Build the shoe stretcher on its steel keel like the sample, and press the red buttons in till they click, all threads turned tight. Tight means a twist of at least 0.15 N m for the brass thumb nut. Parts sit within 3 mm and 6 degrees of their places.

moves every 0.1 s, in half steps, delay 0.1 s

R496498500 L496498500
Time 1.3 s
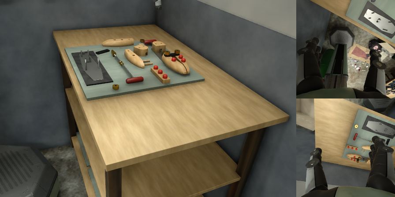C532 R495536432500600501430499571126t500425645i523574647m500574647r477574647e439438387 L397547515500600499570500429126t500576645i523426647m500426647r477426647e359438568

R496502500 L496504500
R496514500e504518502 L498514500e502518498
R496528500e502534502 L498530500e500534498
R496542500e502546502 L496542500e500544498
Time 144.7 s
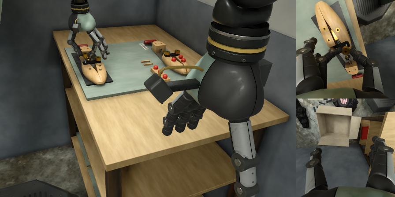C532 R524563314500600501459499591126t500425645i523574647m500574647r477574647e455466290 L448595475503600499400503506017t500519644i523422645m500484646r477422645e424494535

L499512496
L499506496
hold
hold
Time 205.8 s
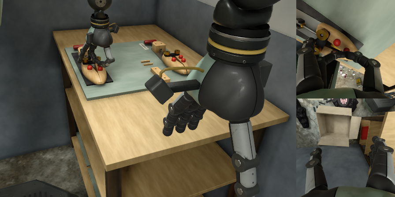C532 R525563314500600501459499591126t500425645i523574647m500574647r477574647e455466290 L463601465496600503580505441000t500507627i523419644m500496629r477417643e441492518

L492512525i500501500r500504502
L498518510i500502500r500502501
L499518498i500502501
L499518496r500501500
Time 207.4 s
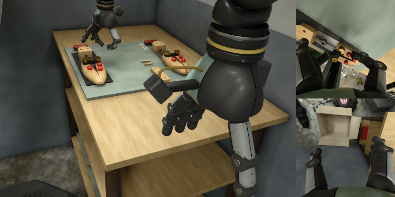C532 R524563314500600501459499591126t500425645i523574647m500574647r477574647e454466290 L467590485497600502580504441030t500524629i523405635m500477630r477403634e426484530

L535454594
L534454592500500497500
L535456591t500500499
L532456591e485488504
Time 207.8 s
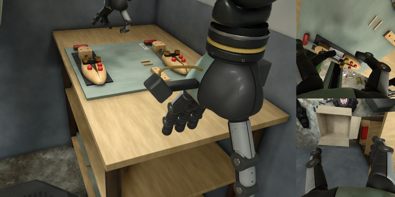C532 R524563314500600501459499591126t500425645i523574647m500574647r477574647e454466290 L475580506499600500580501440045t500533630i523398629m500470630r477398630e415479537

L529464580499498498500e496490498
L522482560
L513502534502500499500
L503508510
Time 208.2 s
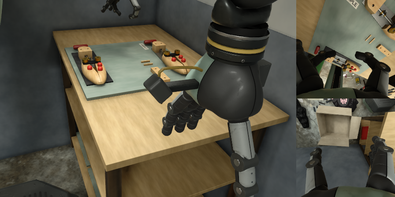C532 R524563314500600501459499591126t500425645i523574647m500574647r477574647e454466290 L481572524500600499581499441045t500532629i523398629m500469630r477398630e412476538

hold
L499500496
hold
hold
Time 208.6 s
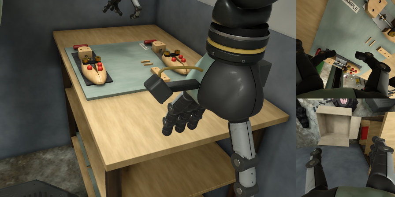C532 R524563314500600501459499591126t500425645i523574647m500574647r477574647e454466290 L482573526500600500581500441045t500532629i523398629m500469630r477398630e412477538

hold
hold
hold
hold
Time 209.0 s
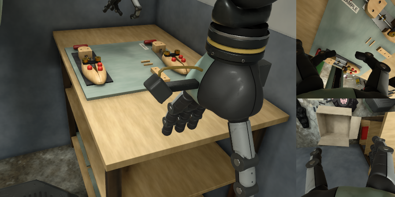C532 R524563314500600501459499591126t500425645i523574647m500574647r477574647e454466290 L482573526500600500581500441045t500532629i523398629m500469630r477398630e412477538

hold
hold
hold
hold
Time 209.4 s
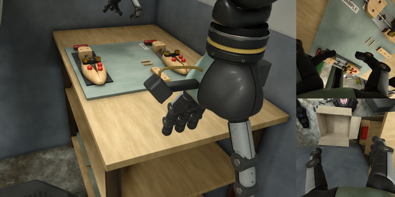C532 R524563314500600501459499591126t500425645i523574647m500574647r477574647e454466290 L482573526500600500581500441045t500532629i523398629m500469630r477398630e412477538

done
